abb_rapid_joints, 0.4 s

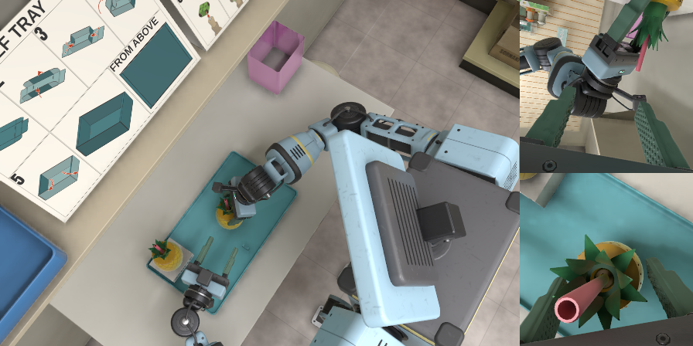R joints 79 6 -75 87 -131 77 30, 506 92 121, 30 30 -90, 70 -71 0, 76. L joints 36 61 -28 107 -37 52 97, 437 208 239, 18 -98 -11, 98 18 1, 59. Torso joints 478. Base. Camera 210 336 1495, 19 -26 -94, -83 -56 -2
T_ROB_R: MoveAbsJ [79.5,6.1,-74.7,86.7,-130.5,77.2,30.2], vmax, fine, tool0;
T_ROB_R: g_MoveTo 76.1;
T_ROB_L: MoveAbsJ [35.9,61.0,-28.3,107.3,-37.5,51.7,97.2], vmax, fine, tool0;
T_ROB_L: g_MoveTo 59.5;
Set_torso [478.0];
Set_base [0.0,0.0,0.0];

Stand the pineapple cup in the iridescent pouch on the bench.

T_ROB_R: MoveAbsJ [79.4,6.0,-74.8,86.6,-130.5,77.1,30.2], vmax, fine, tool0;
T_ROB_R: g_MoveTo 62.1;
T_ROB_L: MoveAbsJ [36.0,60.9,-28.4,107.1,-37.5,51.9,97.2], vmax, fine, tool0;
